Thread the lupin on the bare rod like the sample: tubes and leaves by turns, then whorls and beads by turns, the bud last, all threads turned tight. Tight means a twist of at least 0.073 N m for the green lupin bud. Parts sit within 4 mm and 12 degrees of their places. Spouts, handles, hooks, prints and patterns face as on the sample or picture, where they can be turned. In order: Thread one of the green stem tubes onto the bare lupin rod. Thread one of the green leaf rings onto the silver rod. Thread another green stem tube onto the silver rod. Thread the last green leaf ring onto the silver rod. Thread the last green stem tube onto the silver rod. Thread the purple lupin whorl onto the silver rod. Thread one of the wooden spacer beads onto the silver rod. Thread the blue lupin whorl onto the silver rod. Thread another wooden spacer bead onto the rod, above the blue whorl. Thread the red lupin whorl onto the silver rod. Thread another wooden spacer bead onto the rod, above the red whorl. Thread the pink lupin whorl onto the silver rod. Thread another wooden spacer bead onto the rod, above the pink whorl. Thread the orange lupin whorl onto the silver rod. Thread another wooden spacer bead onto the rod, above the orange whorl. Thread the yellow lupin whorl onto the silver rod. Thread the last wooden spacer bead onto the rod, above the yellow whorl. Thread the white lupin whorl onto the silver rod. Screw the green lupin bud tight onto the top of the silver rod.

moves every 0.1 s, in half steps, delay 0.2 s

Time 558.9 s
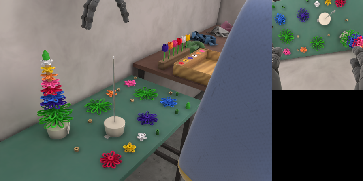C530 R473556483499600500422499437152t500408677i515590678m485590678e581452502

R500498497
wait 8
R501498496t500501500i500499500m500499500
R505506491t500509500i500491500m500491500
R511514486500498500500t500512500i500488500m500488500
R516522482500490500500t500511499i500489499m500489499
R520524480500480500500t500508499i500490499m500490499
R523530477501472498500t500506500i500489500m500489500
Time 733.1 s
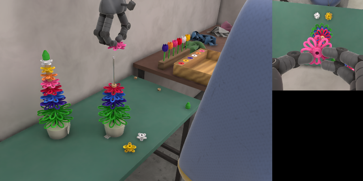C530 R481571458500600501441501420016t500479659i515518660m485518660e576459507

hold
R500498497
hold
R498500496
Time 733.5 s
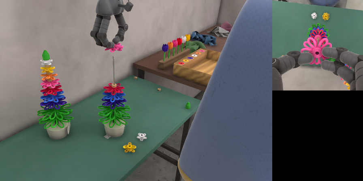C530 R479571456500600500441500419016t500479659i515518660m485518660e573459506

R498508493
R498518493
R496522495
R498520496
R501514496
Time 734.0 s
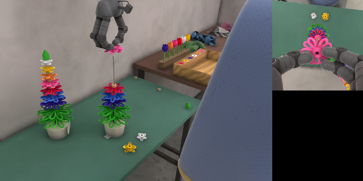C530 R479574455500600500441500419016t500479659i515518660m485518660e572460506

R501510496
R500510497
R500510497
hold
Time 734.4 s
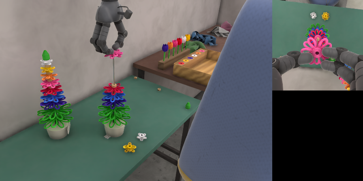C530 R479577455500600500441500419016t500479659i515518660m485518660e571463507

hold
hold
R500506497
R501518498e495508504
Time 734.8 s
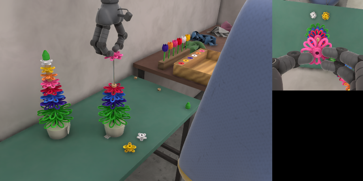C530 R479579455500600500441500419016t500479659i515518660m485518660e570464508

R501532498502500501500
R500540497502502507500
R501546498505502516500
R504550498508500526500
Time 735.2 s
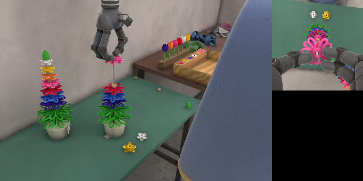C530 R479584455499600501441500419016t500479659i515518660m485518660e569465508

R505552496510500533500t500506497i500496498e526532535
R504552495510502533500
R502548494508502526500i500495498m500498500
R501542496505500519500
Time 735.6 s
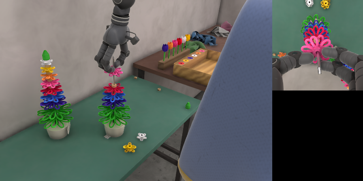C530 R479596455479598506441493420011t500481658i515517660m485513658e572472515

R501532496503500512500i500494498
R501522496t500505498m500499500
R501510496i500493497
Rm500499500
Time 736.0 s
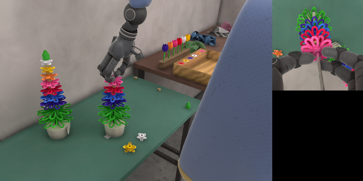C530 R479604455467594509442488420010t500481658i515517660m485512658e572478519

Rt500505498m500499500
hold
hold
Ri500493497
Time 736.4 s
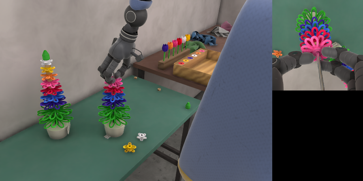C530 R479605455467594509442488420010t500481658i515517660m485511658e571479520

hold
hold
hold
hold
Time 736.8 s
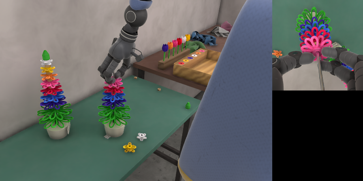C530 R479605455467594509442488420010t500481658i515517661m485511658e571479520

hold
hold
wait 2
R500498497500498500500
R500496497500494500500
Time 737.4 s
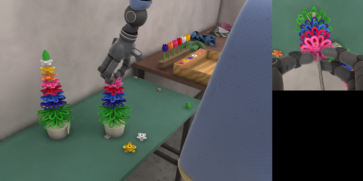C530 R479605455467594509442488420010t500481658i515517661m485511658e571479520

R500496497500488500500e514504508
R500498497500484500500
R500498497500480500500t500506498i500492496m500499500
R500498497500480500500
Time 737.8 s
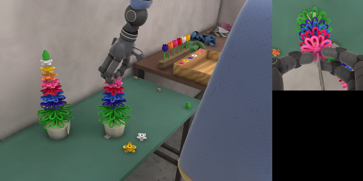C530 R479605455467594507447488416010t500482658i515517661m485511658e573479520

R500498497500486500500
R499498494500492500500
R498498496500496500500
hold
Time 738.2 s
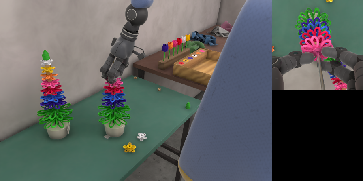C530 R479605455466594503458488410009t500482659i515517661m485510658e576481523

hold
R501496496t500504498i500494497
R501494496t500501499i500498499
R500490497t500499500i500501500m500501500
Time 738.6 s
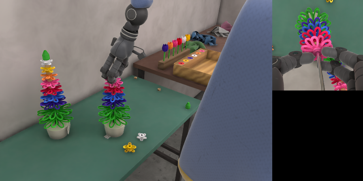C530 R479605455466594503459488410009t500482659i515517661m485510658e576482523

R500486497t500498500i500503500m500502500
R500484497t500496500i500504500m500504500
R500486497t500493500i500507500m500511501
Rt500495500i500505500m500511502
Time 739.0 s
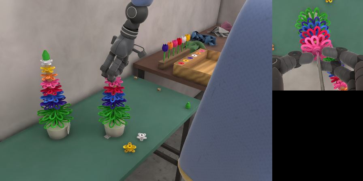C530 R479603455466594503459488410012t500480659i515518661m485511658e577481523

Rt500497499
R500498497t500500499m500504501
Ri500500499
hold
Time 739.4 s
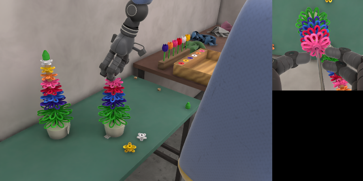C530 R479602455466594503459488410025t500475659i515524661m485522660e578480523

Rm500501500
hold
hold
hold
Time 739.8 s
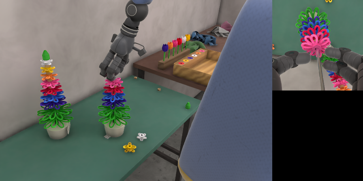C530 R479602455466594503459488410025t500475658i515523660m485523660e578480523

hold
hold
hold
R509494492t500501500i500499500m500499500
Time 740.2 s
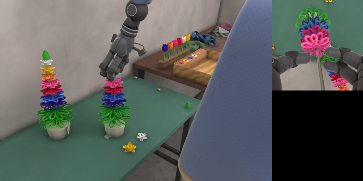C530 R479602455466594503459488410026t500475658i515523660m485523660e578480523

R523490487t500503499i500498499m500498499e516490499
R542486482t500501500i500499500m500499500e528484499
R560486481500496497500t500503499i500498499m500498499
R574500502500488493500t500500501i500500501m500500501
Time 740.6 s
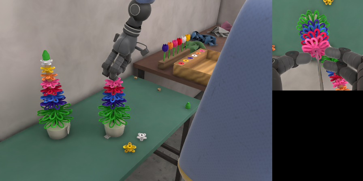C530 R482601453466594503459488410023t500477658i515522659m485522659e579479522

R582518528500480487500
R578534550498478486500e585536540
R566542566499476484500t500499500e578538537
R553544571502476484500e566542533
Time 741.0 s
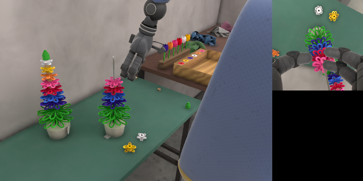C530 R499603456471596500468490406022t500477659i515522660m485522660e591479526

R543546576502476484500e554542529
R539546581504476485500e544536521
R535546582504478485500e535530517
R529548583505478486500e522530514
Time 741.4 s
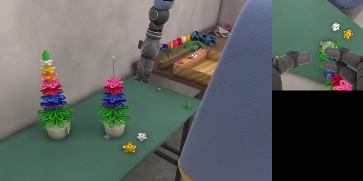C530 R510613473482598496485493401023t500477659i515522660m485522660e606487534

R528548585505476486500e514524511
R528548585507476485500
R527548584507478488500
R527548584507478490500
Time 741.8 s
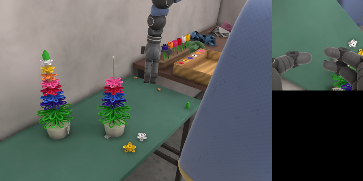C530 R517624493493600496502496400023t500476659i515522660m485522660e612493537

R528548585508476493500e517522511
R528548582505478496500e534546518
R529548580503484500500e547568524
R532550583502492501500
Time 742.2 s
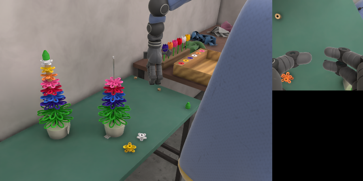C530 R523636512500600499520499402023t500476659i515522660m485522660e614498539

R531548584
R529548583503500500500e542566515
R529548580e540566513
R527544574e531548509
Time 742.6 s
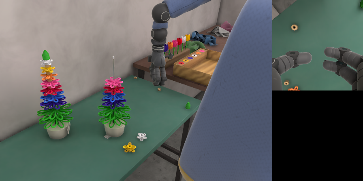C530 R530647531500600499526499403023t500476659i515522660m485522660e624510543

R522534563e519530505
R517524543
R508512526
R503502510
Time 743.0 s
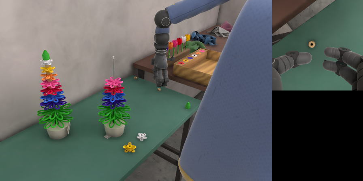C530 R535657547500600499525499403023t500476659i515522660m485522660e631521545

hold
R500498497
hold
R500500497
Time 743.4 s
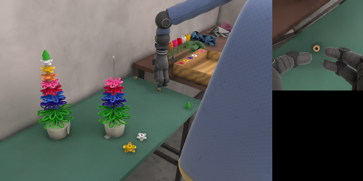C530 R536658549500600500525500403023t500476659i515522660m485522660e632522545

R498510499
R494522501
R494532501
R496532499
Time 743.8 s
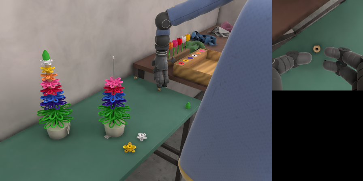C530 R536660550500600500525500403023t500476659i515522660m485522660e631523545

R498526499
R500518497e498526503
Re503522502
hold
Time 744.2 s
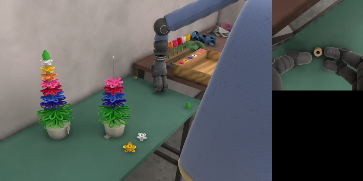C530 R535667550500600500525500403023t500476659i515522660m485522660e629527546

hold
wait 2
Rt500504500i500495500m500496500
Rt500505500m500495500
Ri500495500m500495500
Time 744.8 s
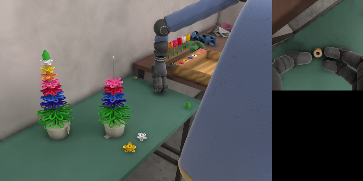C530 R535667550500600500525500403023t500476659i515522660m485522660e629529547

Rt500503500i500495500m500495500
Rt500503500i500495500m500495500
Rt500503500i500495500m500495500
Rt500501500i500498500m500495500
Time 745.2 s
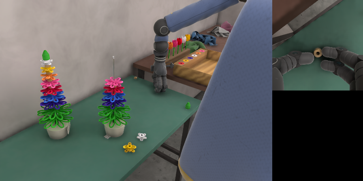C530 R535667550500600500525500403013t500481659i515517660m485517660e629529547

Rt500499499i500500499m500495499
Rt500499499m500495500
Rt500502499i500498499m500500499
Rt500504499i500496499m500500499
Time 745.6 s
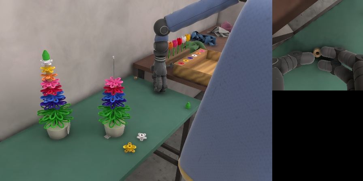C530 R535667550500600500525500403008t500482659i515514661m485511660e629529547

hold
hold
hold
R500486497
R500472497
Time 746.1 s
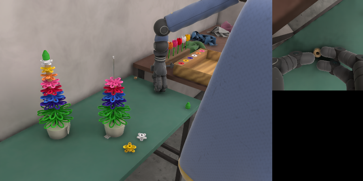C530 R535667550500600500525500403007t500483659i515515661m485509659e629529547

R496446495
R491424488
R481408478e496452492
R474404468
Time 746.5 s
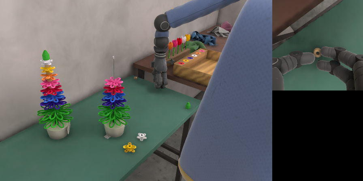C530 R535659549500600500525500403007t500483659i515515661m485509659e631527546

R466406459498504499500
R462410451498508499500
R457414444498510499500e465454490
R455420440500512497500
